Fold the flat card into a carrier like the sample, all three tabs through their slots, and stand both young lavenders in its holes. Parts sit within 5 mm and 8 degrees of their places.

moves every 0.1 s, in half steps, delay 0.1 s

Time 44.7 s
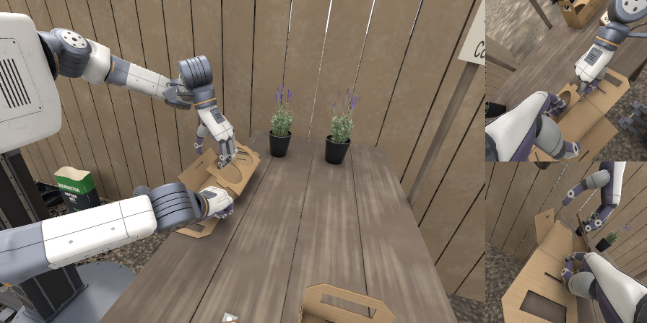C529 R486608364512596526541471586000t532578595i529610621m505540564r490538559l478537554e405562287 L479581395477596514418473551064t515493625i521414625m504413625r488411621l472410609e444556474

L459546516494498489500e450512549
L468546515487498480500i500499500r500504500e438508557
L478540513482500474500e435500560
L486532507481500471500r499503501
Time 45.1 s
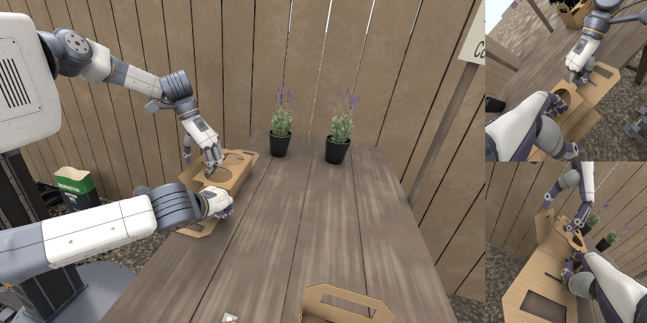C529 R486608364512596526541471586000t532578595i529610621m505540564r490538559l478537554e405561287 L472589397488599508416486552064t515493625i521414625m504413625r488414621l472410609e436558482

L495520502487500480500
Lr499502501
L506504500499498497500r499501501
hold
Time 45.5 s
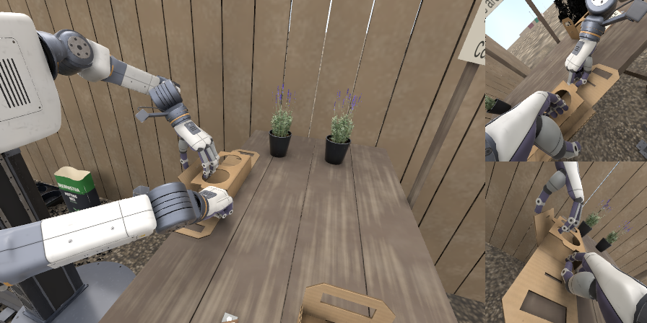C529 R486608364512596526541472586000t532578595i528610621m505540564r490538559l478537554e405561287 L471592398500600500415500553065t515493625i521413625m504413625r488415622l472410609e428557490

hold
L504504500t500492500i500508500m500508500r500501500l500507500
L508504497t500489500i500512500m500512500r500500499l500511500
L510504496t500489500i500512500m500512500l500510500
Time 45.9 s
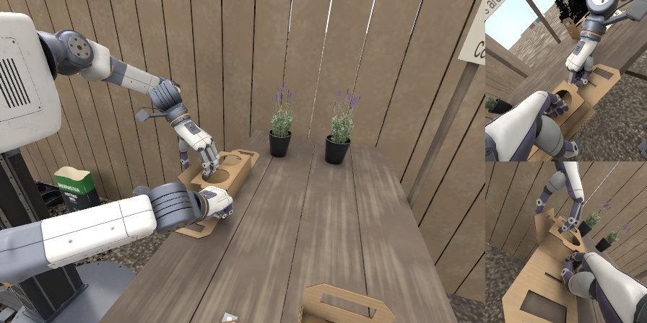C529 R486608364512596526541472586000t532578595i528610621m505540564r490538559l478537554e405561287 L471592398501600500415501552057t515489625i521417625m504417626r488415622l473415610e428557490

L510504496t500499500i500504500m500512500l500510500
Ri498475505 L508504497499500502500m500502500l500507500
L509504495t500497499i500502499m500498499r500501501
L509504495t500490499i500505499m500498499r500502501
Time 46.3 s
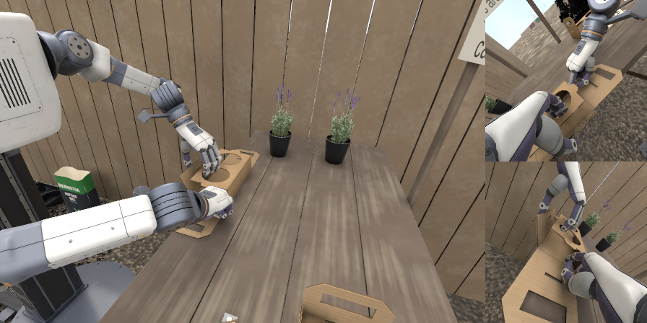C529 R486608364512596526541472586000t532578595i529610621m505540564r490538559l478537554e405561287 L472592397500600500415500552045t515486625i521424625m504428626r488415621l473425609e428558489

L509504495t501487498i500506499
L509504495
L509504495t501490499i500506500m500505500r500502500l500504500
L509504495t500492499
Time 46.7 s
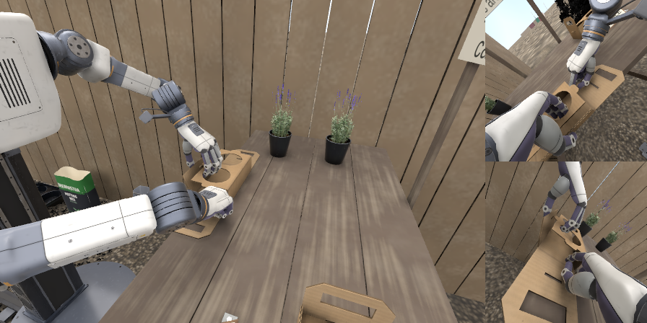C529 R486608364512596526541472586000t532578595i529610621m505540564r490538559l478537554e405561287 L473592396500600500415500552032t516476623i521430624m504427625r488417622l473428609e429558488

L509504495t500493499i500505500m500505500l500504500
L509504493t500493498i500505499m500505499r500502500l500505500
L511506494t500492498i500505499
Lt500490498i500503499l500504500
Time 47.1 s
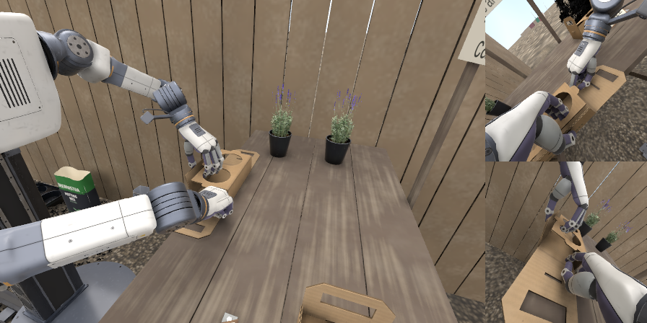C529 R486608364512596526542472586000t532578595i529610621m505540564r490538559l478537554e405561287 L475592396500600500415500552024t515474623i521436624m504434624r488419622l472432609e430559487

L509506495t501489498i500502500m500502500r500502499
L508508497i500501500
L506512496r500502500
L505514498
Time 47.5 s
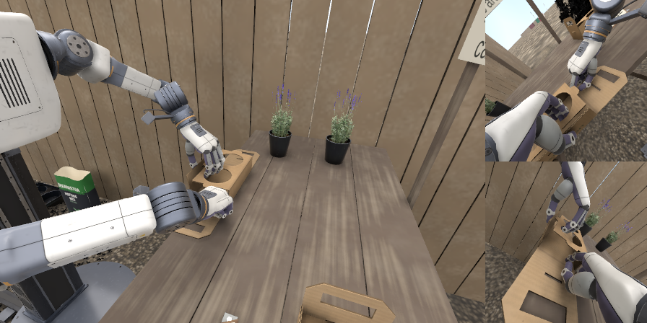C529 R486608364512596526542472586000t532578595i529610621m505540564r490538559l478537554e405561287 L475592395501600500415501552023t515474624i521436625m504436624r488421621l472433609e430560486

L505516498r500501500l501502500
L505516498r500502500
L505516498
L503514497t500491498i500505499m500502500l500503500
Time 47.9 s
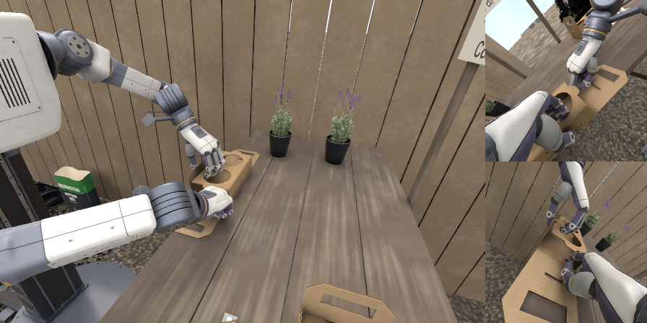C529 R486608364512596526542472586000t532578595i529610621m505540564r490538559l478537554e405561287 L475593395501600500415501552019t516471623i521437624m504436624r488423621l472435609e430560486

Lr500502500l500503500
L503516499
Lt501491498m500501500l501503500
Lt501490498m500501500r500502500
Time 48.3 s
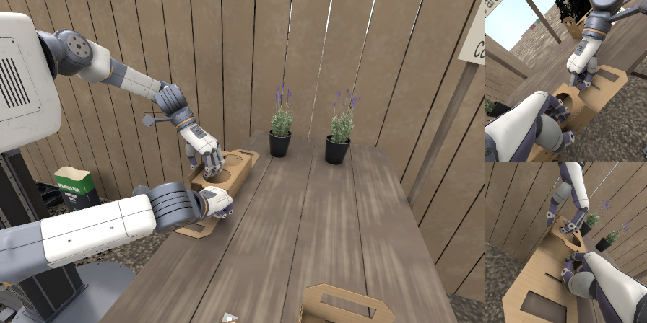C529 R486608364512596526542472586000t532578595i529610621m505540564r490538559l478537554e405561287 L475593395502600500415501552017t515470623i521440624m504438624r488425622l472436609e430560486

hold
Li500502500l500503500
Lt501493498i500501500r500501500
Lt501495499i500500501
L504516500t500497500i500499501m500499501
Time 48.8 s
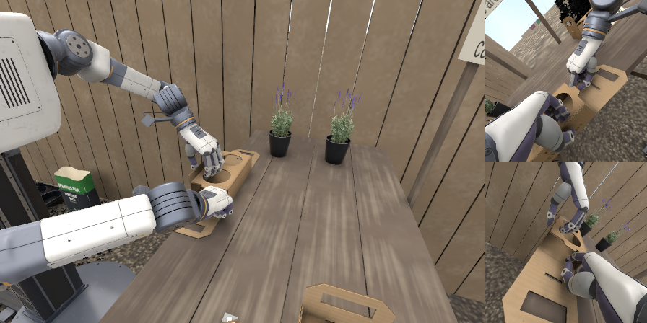C529 R486608364512596526542472586000t532578595i529610621m505540564r490538559l478537554e405561287 L475593395502600501415501553016t516470623i521440625m504439624r488427621l472437609e430560486

Lt500499500i500499500
L504514500t499500500i500498500m500498501
L507512498
L510508497t500499500
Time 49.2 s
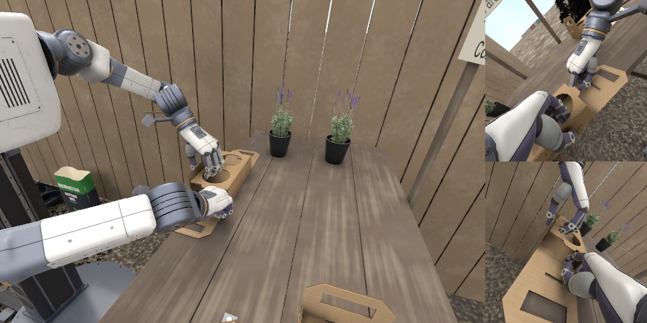C529 R486608364512596526542472586000t532578595i529610621m505540564r490538559l478537554e405561287 L476594395502600501415501552020t515473624i521438625m504438625r488427621l472439609e430560486

L510506497t500499500i500499500
Lt500497499
L507506498
Ri499475505 Lt499494499i500501500
